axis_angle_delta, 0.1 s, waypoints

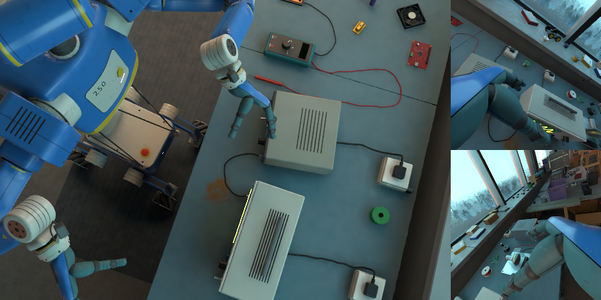R 454 -457 466, 85 19 -49, 19 -98 -7, 96, tips 15 -12 123, 21 106 124, 4 106 125. L 566 7 347, 32 -85 -42, -75 -49 43, 96, tips 15 12 123, 21 -106 124, 4 -106 125. Base. Camera 634 -276 1374, -11 20 -97, 90 44 -1

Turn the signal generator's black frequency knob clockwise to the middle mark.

right position: 0.0 0.4 0.2; rotation: -0.99 -0.12 -0.06 0.3
left position: 0.0 0.4 0.0; rotation: -0.99 -0.02 -0.14 0.3
base: 0.0 0.1 0.0
